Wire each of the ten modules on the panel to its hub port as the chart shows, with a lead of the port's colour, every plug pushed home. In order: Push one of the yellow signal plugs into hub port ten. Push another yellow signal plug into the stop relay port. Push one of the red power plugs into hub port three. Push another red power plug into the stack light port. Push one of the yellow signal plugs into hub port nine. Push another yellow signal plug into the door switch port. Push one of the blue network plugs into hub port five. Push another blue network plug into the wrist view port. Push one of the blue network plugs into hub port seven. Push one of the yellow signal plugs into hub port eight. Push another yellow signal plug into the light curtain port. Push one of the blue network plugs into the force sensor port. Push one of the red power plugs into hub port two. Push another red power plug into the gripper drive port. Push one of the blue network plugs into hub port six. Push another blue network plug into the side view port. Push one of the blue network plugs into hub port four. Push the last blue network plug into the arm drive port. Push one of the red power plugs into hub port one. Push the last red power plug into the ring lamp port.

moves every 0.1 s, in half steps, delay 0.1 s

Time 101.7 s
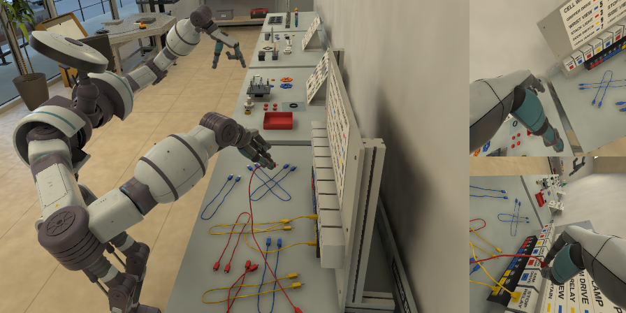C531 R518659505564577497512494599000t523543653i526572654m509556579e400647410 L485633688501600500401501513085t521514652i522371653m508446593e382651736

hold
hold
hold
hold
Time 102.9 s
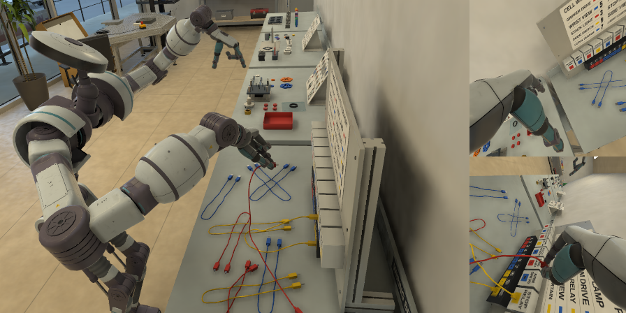C531 R518660506564577497512494599000t523543653i526572654m509556579e400647410 L485633688501600500401501513085t521514652i522371653m508446593e382651736

R515538559e534508522
R519548576e544516528
R521558586e552524536
R522558589e554526542
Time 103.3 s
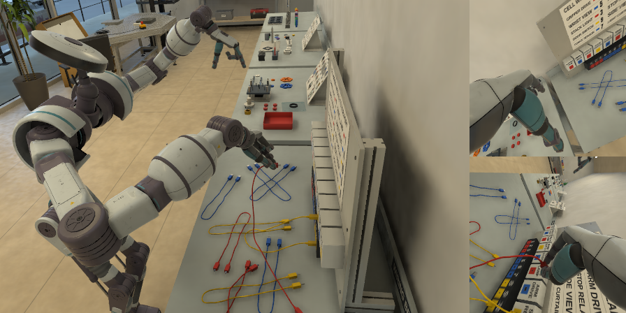C531 R521669520564577496513494599001t524543653i526572654m509556579e408649415 L485634688501600500401501513085t521514652i522371653m508446593e382651736

R522556589e555526544
R524562583e552530545
R527566578e549536548
R533570569e544538548
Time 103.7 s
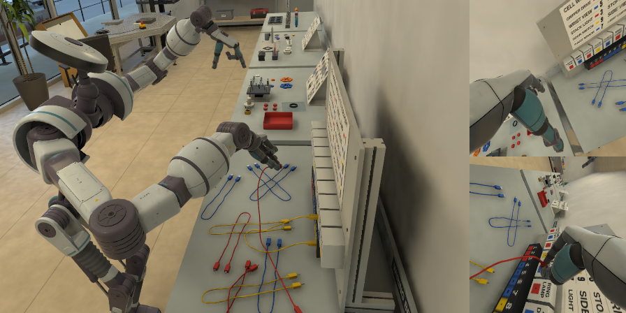C531 R526682538564577496513494599001t524543653i526572654m509556579e420655425 L485633688501600500401501513085t521514652i522371653m508446593e382651736

R537578560e540542548
R539584555e535544549
R543584550e533544550
R544586548e532546551
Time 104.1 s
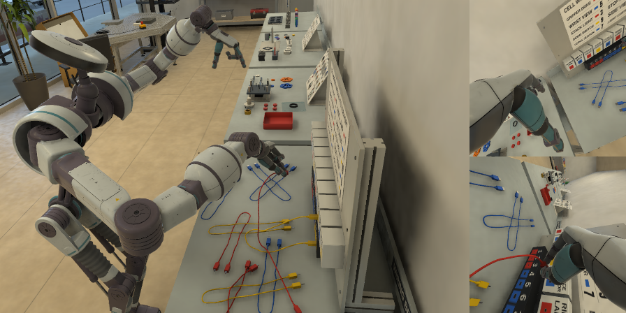C531 R533696550564577496513494599001t524543653i526572654m509556579e429663436 L485633688501600500401501513085t521514652i522371653m508446593e382651736

R544586548e530546555
R543584550e528544556
R544580548
R542580538
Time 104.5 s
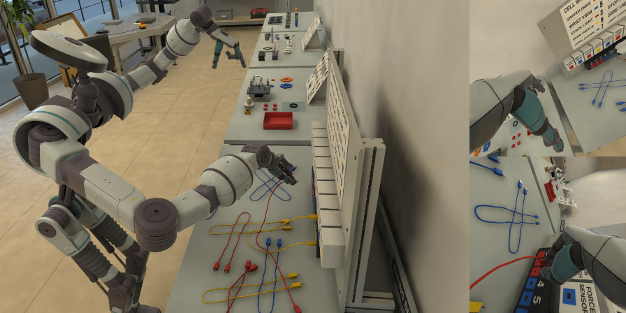C531 R544716562564577497513494599001t524543653i526572654m509556579e436672448 L485633688501600500401501513085t521514652i522371653m508446593e382651736

R541572527
R536560514
R530544502
R521528498
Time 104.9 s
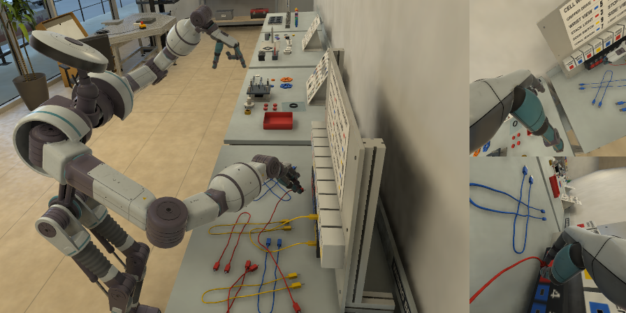C531 R552730568564577497513494599001t524543653i526572654m509556579e440679459 L485633688501600500401501513085t521514652i522371653m508446593e382651736

R512518497
R507508499
hold
R500500500
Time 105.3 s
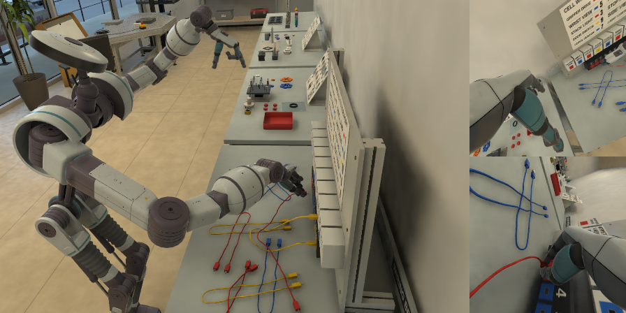C531 R554734568564577497513494599001t524543653i526572654m509556579e441681461 L485633688501600500401501513085t521514652i522371653m508446593e382651736

hold
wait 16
Rt503521493i502481493
hold
hold
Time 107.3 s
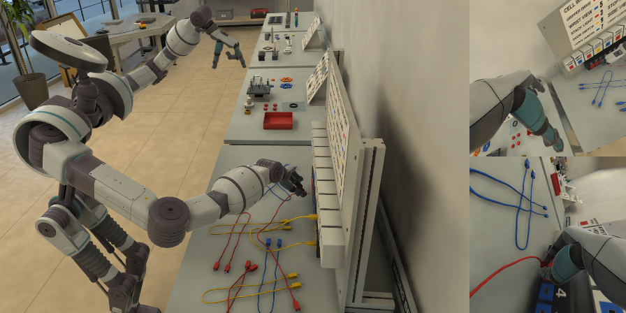C531 R554734568564577497513494599001t524543653i526572654m509556579e441681461 L485633688501600500401501513085t521514652i522371653m508446593e382651736

hold
hold
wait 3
R507498499501502503500
R512496499500504504500
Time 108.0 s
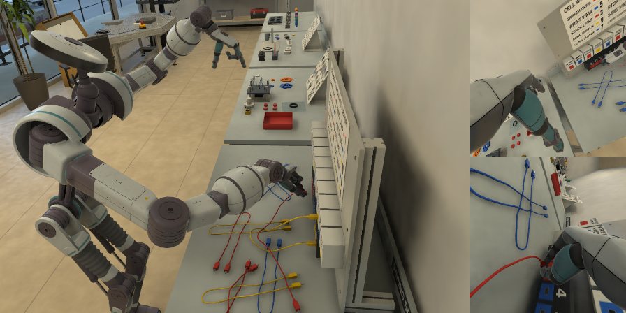C531 R554734568564577497513494599000t524543653i526572655m509556579e441681461 L485633688501600500401501513085t521514652i522371653m508446593e382651736

R512496499500502504500
R509498500
R509500500
R507500499
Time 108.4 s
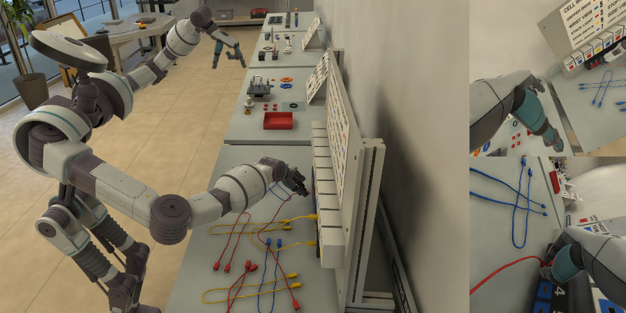C531 R557733567562578496514494599000t524543653i526572655m509556579e442680463 L485633688501600500401501513085t521514652i522371653m508446593e382651736

R508500497
R507500499t502520493i502479492
R504500500
R504500500
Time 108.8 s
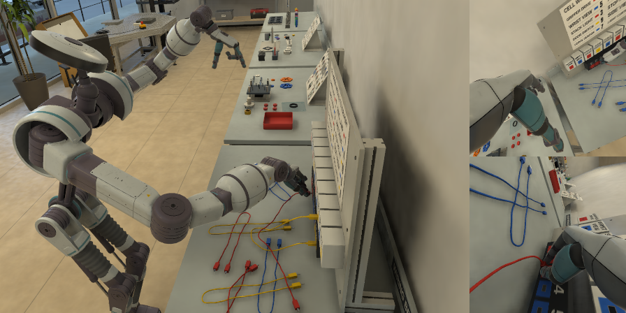C531 R558733567562578496514494599000t524543653i526572655m509556579e443680464 L485633688501600500401501513085t521514652i522371653m508446593e382651736

R505500498
R507502499
hold
hold
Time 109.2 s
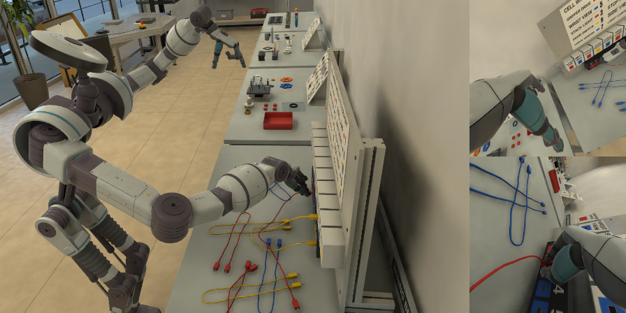C531 R559733567562578496514494599000t524543653i525572655m509556579e443680465 L485633688501600500401501513085t521514652i522371653m508446593e382651736

hold
hold
hold
hold
R510502498e505492504
